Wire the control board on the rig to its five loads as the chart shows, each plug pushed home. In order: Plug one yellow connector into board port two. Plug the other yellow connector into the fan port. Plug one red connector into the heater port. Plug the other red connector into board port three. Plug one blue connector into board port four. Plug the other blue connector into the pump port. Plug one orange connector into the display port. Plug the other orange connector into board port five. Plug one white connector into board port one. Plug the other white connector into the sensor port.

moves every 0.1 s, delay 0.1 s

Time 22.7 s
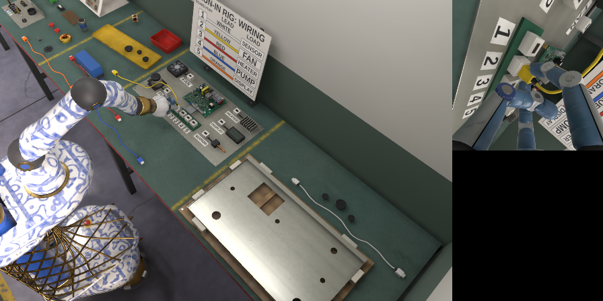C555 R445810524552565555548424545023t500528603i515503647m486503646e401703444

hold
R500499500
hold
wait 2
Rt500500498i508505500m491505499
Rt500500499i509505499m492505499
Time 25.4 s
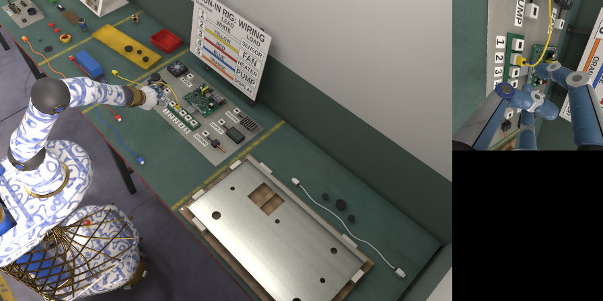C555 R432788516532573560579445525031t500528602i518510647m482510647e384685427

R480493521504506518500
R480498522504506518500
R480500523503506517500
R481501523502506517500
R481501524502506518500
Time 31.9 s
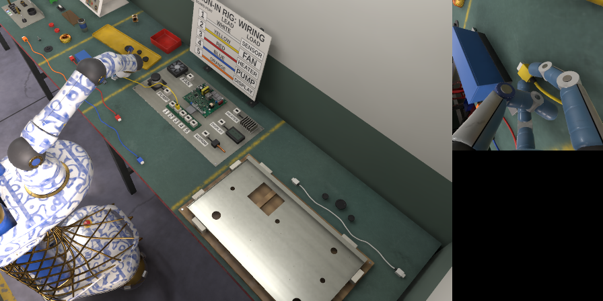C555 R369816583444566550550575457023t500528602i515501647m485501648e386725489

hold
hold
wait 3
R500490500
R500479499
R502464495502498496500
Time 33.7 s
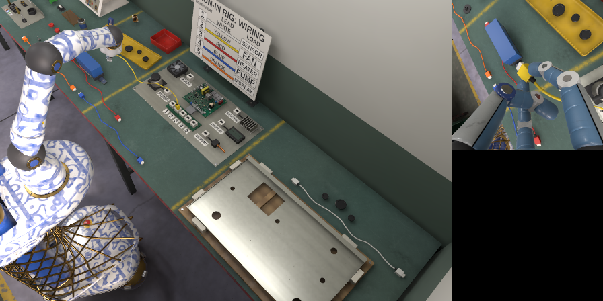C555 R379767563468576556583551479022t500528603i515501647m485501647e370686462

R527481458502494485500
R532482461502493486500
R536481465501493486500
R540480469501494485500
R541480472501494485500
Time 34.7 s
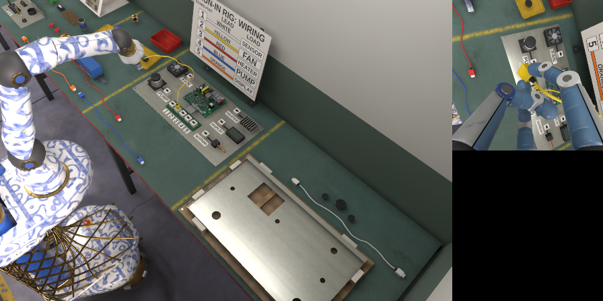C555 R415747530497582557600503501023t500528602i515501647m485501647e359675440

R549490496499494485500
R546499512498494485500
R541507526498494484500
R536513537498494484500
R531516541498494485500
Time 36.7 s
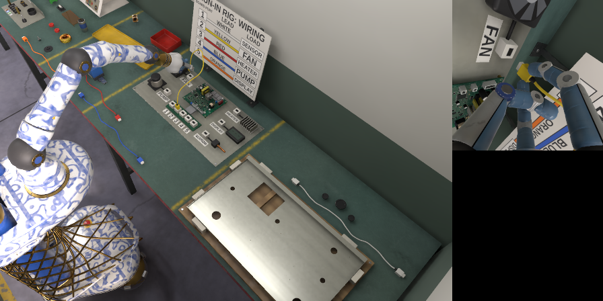C555 R456802573552572546555431547022t500528603i515501647m485501647e377715490

R499504500
hold
hold
hold
hold
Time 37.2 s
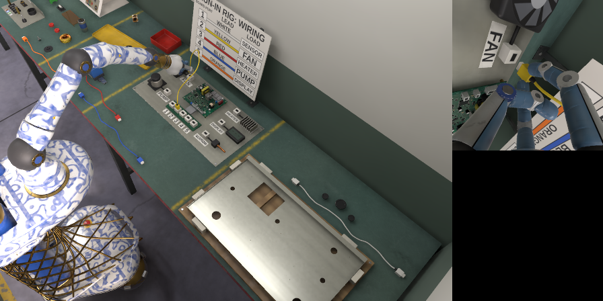C555 R456804573552572546555431547023t500528602i515501647m485501647e377717491

hold
R499504500
R499508501500499500500
R499509501
R500508500
R500506499
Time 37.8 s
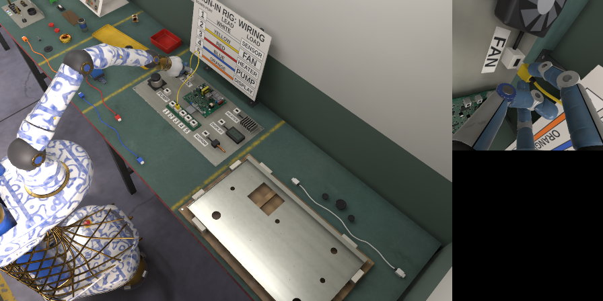C555 R456807573551572547554431547022t500528603i515501647m485501647e377718492

R500505499
hold
R500502500
hold
hold
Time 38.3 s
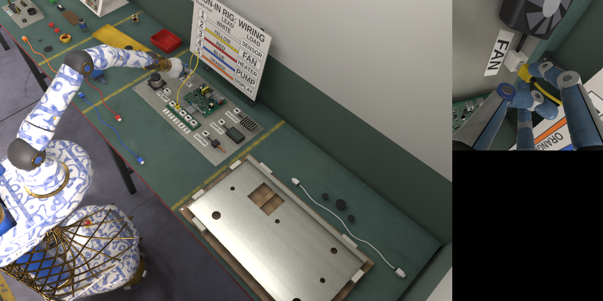C555 R456808573551572547554430547023t500528602i515501647m485501647e378719492

hold
R499503501496500497500
R499505502493500495500
R500504503493500501500
R503503502495501508500
R505503500500501510500
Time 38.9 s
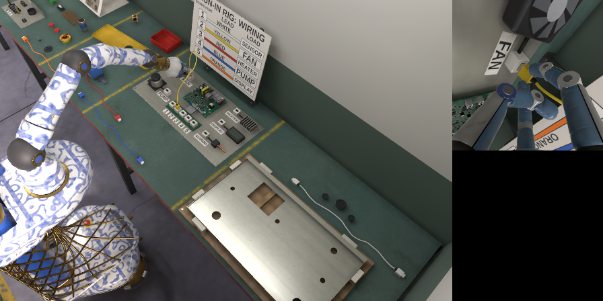C555 R455809574553574542552433552023t500528603i514502647m485502647e375721495

R504504498505500509500
R502505496509500504500
R500506496511500498500
R497507497509500492500
R496507498505500490500
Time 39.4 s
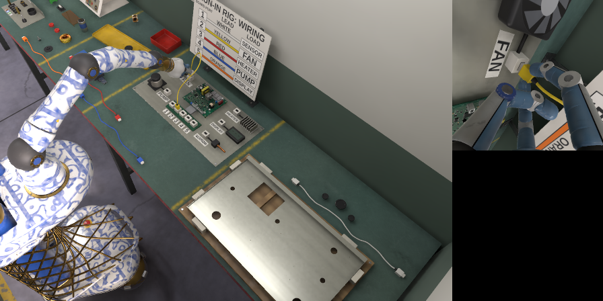C555 R456809573547573549558432545023t500528602i515503647m486503647e382720489

R497506500500501490500
R498504502495501492500
R500503504490501497500
R502502505488501503500
R504502504490501508500
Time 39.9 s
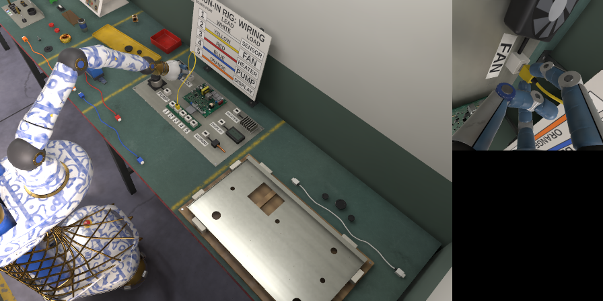C555 R455809573557567548548426547023t500528603i515503647m486503647e371721496

R504503502494500510500
R503504499501500506500
R501505497507500500500
R499505498507500498500
hold
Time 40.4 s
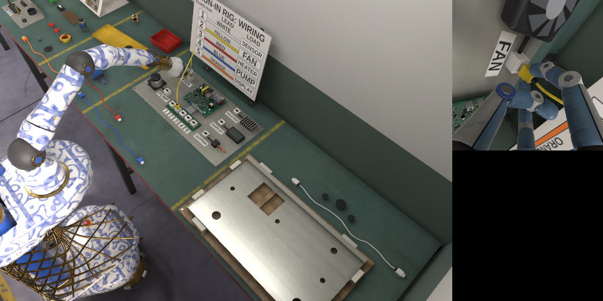C555 R456809573551574545555432549023t500528602i515503647m486503647e377721493

hold
hold
hold
hold
R500504501497500498500
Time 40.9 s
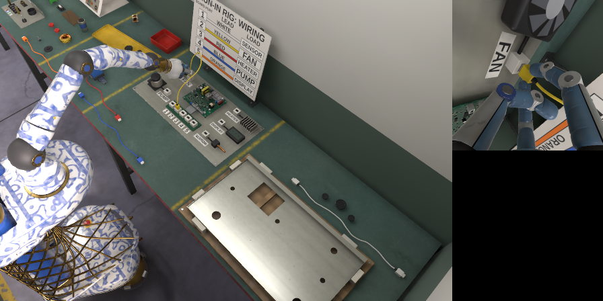C555 R456809573552572547554430547023t500528603i515503647m486503647e377720493

R499504502494500497500
R501504502493500502500
R503503502495501508500
R504503500499501509500
R503504499503500506500
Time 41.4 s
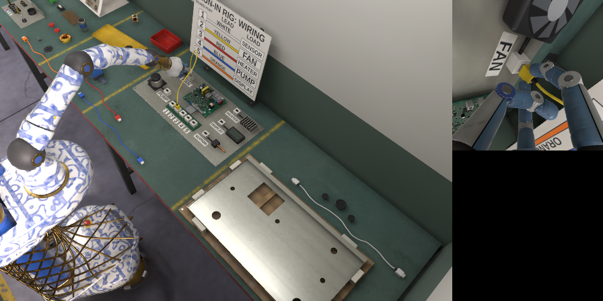C555 R456809574551575542554434552023t500528602i515503647m486503647e377722494

R501505498506500501500
R499506497508500496500
R497507497508500492500
R497507497507500491500
R498506499502500492500
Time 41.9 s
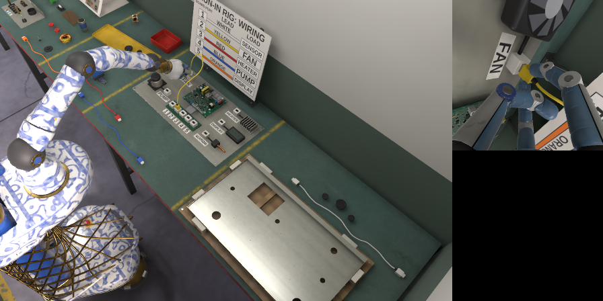C555 R456810573551570550555429544023t500528602i515503647m486503647e378720492

R499504501498500496500
R501503503494501501500
R503503503491501506500
R504503503491500509500
R504502503493500510500
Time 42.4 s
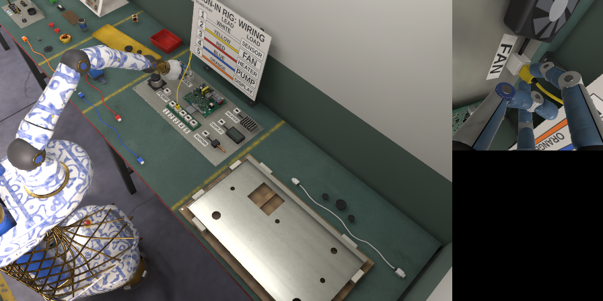C555 R455810573554570547552429547023t500528602i515503647m486503647e375721495

R503503502496500507500
R502504500499500503500
R500505499504500498500
R499506498507500495500
R497506497506500493500
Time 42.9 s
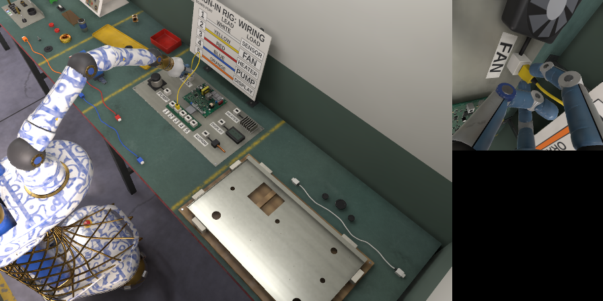C555 R456810574548576544557435550023t500528602i515503647m486503647e379722493

R498505498504500494500
R500504500500500499500
R502503501497500503500
hold
hold
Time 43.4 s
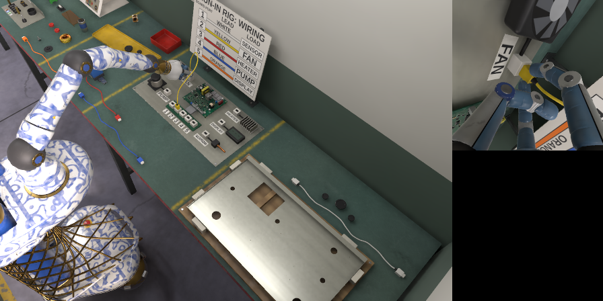C555 R455810573552571548554430547023t500528602i515503647m485503647e377721494

hold
hold
hold
R501500501
R501496501
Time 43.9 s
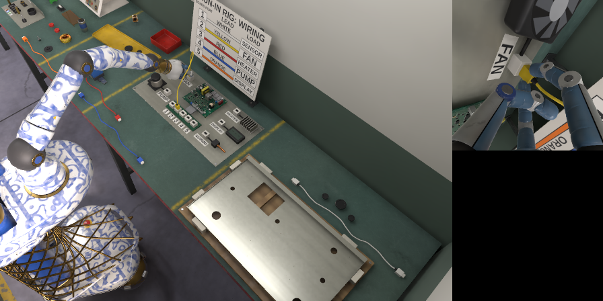C555 R455810573552572547554430547023t500528602i515503647m486503647e377721493

hold
hold
hold
R500498500
hold
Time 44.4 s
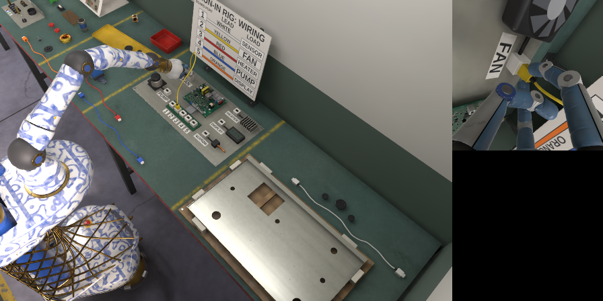C555 R456810573551572547554431547023t500528603i515501647m485501647e377720493

hold
Rt500500499i504503500m497503499
Ri510506500m492505499
Ri508505499m492506499
Rt500500501i508506499m491506499
Ri500504500m498505501
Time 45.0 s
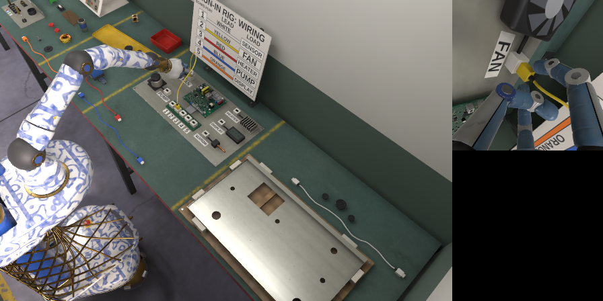C555 R456809573551572547554430547033t500528601i522505646m479505646e377720493

Ri496503501m502503501
Ri495502501m505502501
Ri496501500m504501500
Ri498501500
hold
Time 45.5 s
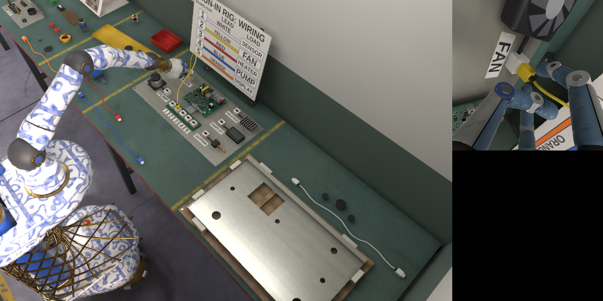C555 R456809573551572547554431547031t500528603i519510647m481510647e377720493

hold
R495493495
R490485490499500500500
R485475486494498498500
R483469485489496496500
R483466487485494495500
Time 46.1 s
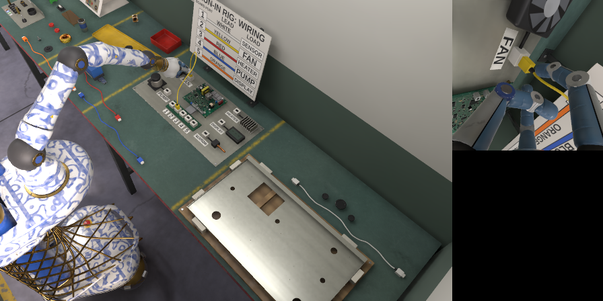C555 R452804570552573545553431550031t500528603i519510647m481510647e373713491

R486466488483493494500
R488466489482493495500e485482493
R488466490482493495500e488484492
R487466490482493496500
R484469490482493496500
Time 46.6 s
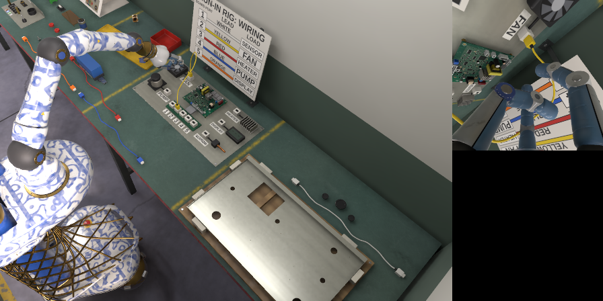C555 R445788564554578532540443571031t500528603i519510647m481510647e363702487

R480472489481493497500
R476477488481493497500
R471485487482493498500
R468493487482492499500
R467500488481492500500
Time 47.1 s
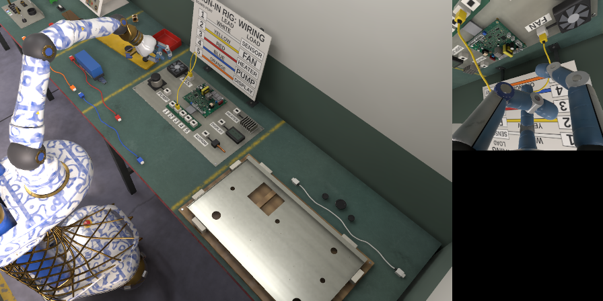C555 R433774556556582513524469592031t500528603i518510647m481510647e355695484

R466505488481493500500
R466508489481493500500
R466508489482492501500
R467510489482492502500
R466510489482492503500
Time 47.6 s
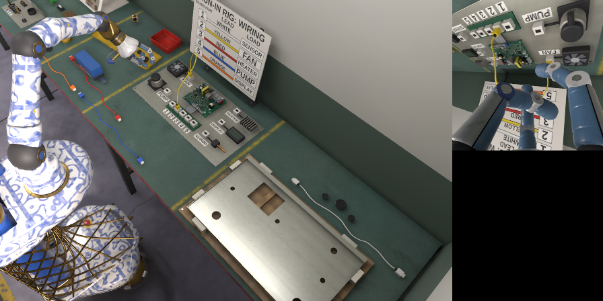C555 R416776550556583495510500600031t500528603i518510647m481510647e348694484

R466510489481493503500
R466510489482493503500
R466510489482492504500
R467510489482492505500
R467510489482493506500
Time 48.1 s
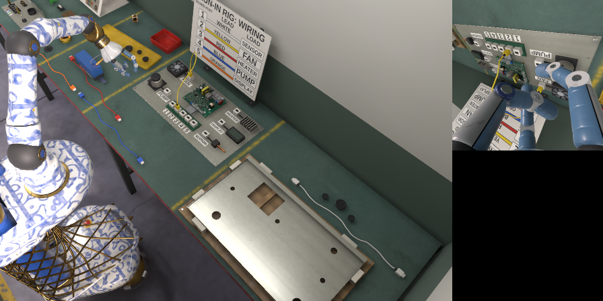C555 R398781543554581476495531595031t500528603i518510647m481510647e342696487

R467510489482493506500
R467511489483493507500
R468512488483494507500
R470515487483494508500
R474520485484493509500
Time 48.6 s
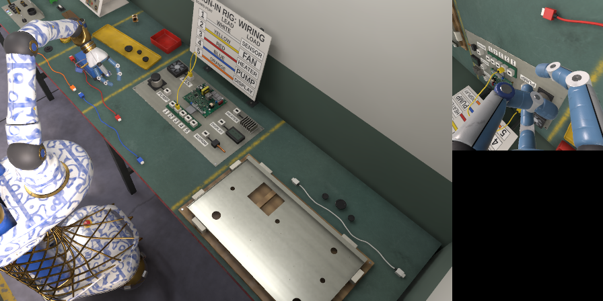C555 R381786537549577459478557579031t500528603i518510647m481510647e338700491

R482525483484493509500
R492529482485494509500
R503533482488496507500
R510534481492497505500
R510527485
